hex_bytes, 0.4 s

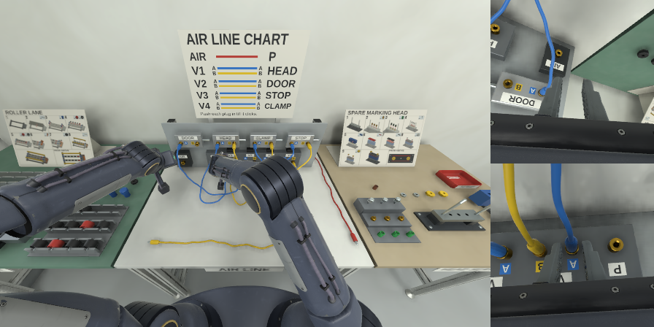R -96 544 590, -3 66 75, -100 0 -4, 25. L -301 419 452, -20 71 68, -92 10 -38, 25. Base. Camera 626, 0 67 74, 100 0 0

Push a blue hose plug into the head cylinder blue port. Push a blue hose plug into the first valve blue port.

80B7FC43684581582FC59800800800800800800C5A7FC7FF800
